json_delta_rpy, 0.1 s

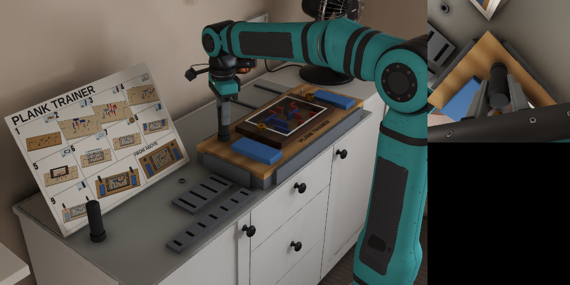R 578 123 135, 0 0 -100, 99 -13 0, 29. Camera -563 661 792, 79 -35 -50, -42 -91 -3

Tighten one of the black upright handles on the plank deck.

{"arm": {"position": {"x": -0.3, "y": 0.3, "z": -0.1}, "rotation": {"roll": 0.0, "pitch": 0.0, "yaw": -10.8}, "grip": 0.00}}
